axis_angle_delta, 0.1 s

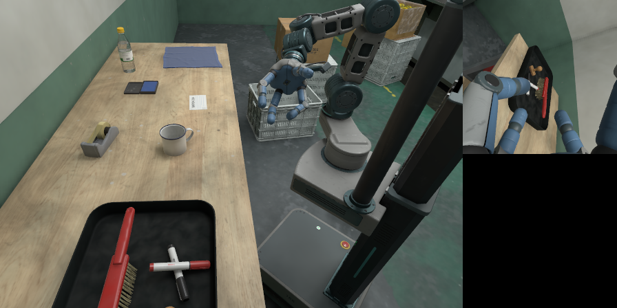R 193 277 1147, -38 86 -33, 78 49 39, 57, tips 0 -31 157, 124 0 138, 0 45 164, -41 0 164. Camera -102 816 1507, 48 -58 -65, -75 -66 3

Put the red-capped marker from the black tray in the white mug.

gripper: 5.1; thumb: 0.0 0.0 0.0; index: 0.0 0.0 0.0; middle: 0.0 -0.7 -0.2; ring: 1.9 0.0 -0.5
